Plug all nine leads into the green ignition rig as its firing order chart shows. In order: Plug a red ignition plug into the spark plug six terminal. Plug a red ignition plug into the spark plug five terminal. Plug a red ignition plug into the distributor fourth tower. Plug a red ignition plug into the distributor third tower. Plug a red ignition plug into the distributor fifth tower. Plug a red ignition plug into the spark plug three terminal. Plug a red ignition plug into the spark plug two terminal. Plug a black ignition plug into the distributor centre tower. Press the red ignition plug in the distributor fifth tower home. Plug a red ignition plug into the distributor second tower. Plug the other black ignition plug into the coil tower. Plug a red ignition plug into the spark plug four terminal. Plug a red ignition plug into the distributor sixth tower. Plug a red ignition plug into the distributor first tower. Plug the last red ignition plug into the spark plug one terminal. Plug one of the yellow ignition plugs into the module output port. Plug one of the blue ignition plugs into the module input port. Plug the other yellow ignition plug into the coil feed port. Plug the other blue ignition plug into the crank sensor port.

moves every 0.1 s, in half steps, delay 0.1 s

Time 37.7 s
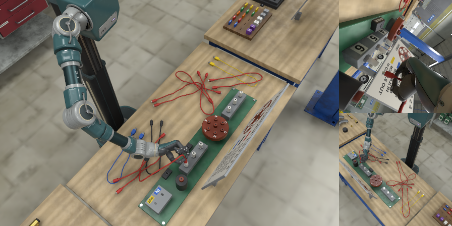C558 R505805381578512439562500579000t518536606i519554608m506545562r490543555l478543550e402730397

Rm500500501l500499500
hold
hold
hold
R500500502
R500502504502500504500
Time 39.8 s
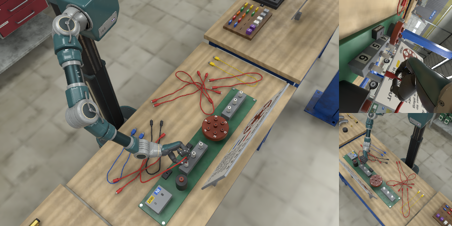C558 R506811382576529441562498579000t518537606i519553608m506545563r490544556l477542550e405729398

R494510504504500498500
R494514504504500498500
R494520502504500498500
R492526504
R490532502502500500500
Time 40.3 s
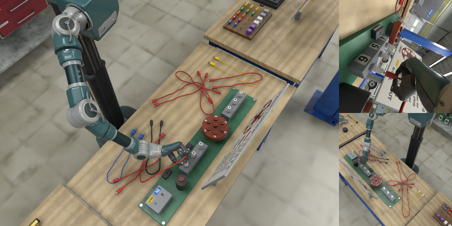C558 R506812382576529442562494578000t516541603i520550606m506545562r490544556l477542550e406731399

R492526502502500498500i503486490
Rt504515491i504485490
hold
Rt504516491i504485489
Rt504517490i504485488
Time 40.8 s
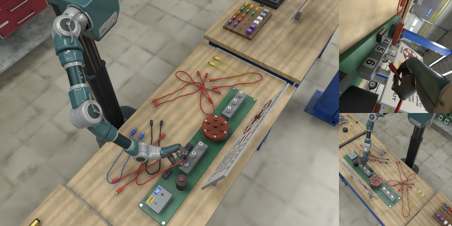C558 R505816382577529443562492578000t516541605i520549607m506545563r490544556l477542550e407734400

Ri504484488
hold
hold
Rt504517489i504484487
hold
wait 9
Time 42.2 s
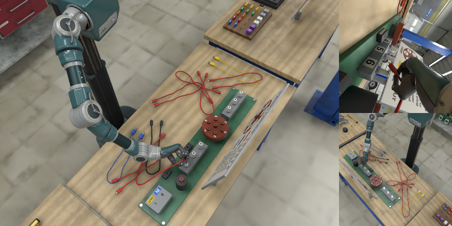C558 R505816382577529442562492578000t516541605i520549607m506545563r490544556l477542550e407734400

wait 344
R496486504504504500500
R494476506510508502500
R492474508518514505500
R491478512524518509500
R489482517526522509500
